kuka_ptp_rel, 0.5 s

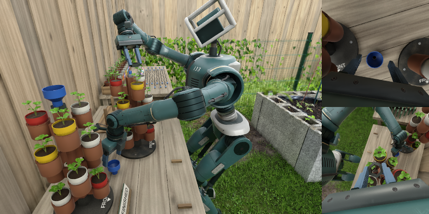R joints 114 -3 -69 52 -56 101 -48, 418 118 455, -25 44 -86, 87 49 0, 37. L joints 106 54 -125 93 -83 53 4, 530 307 85, 23 -12 -97, -51 -86 -1, 76. Torso joints 300. Base. Camera 341 955 611, -4 -91 -41, -100 5 -2

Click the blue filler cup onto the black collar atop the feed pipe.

R: PTP_REL {A1 -0.38, A2 -2.27, A3 -0.72, A4 -6.43, A5 -1.09, A6 1.58, A7 -4.95}
R: GRIP(27.7)
L: PTP_REL {A1 -0.04, A2 -0.04, A3 0.01, A4 -0.05, A5 0.02, A6 0.00, A7 -0.02}
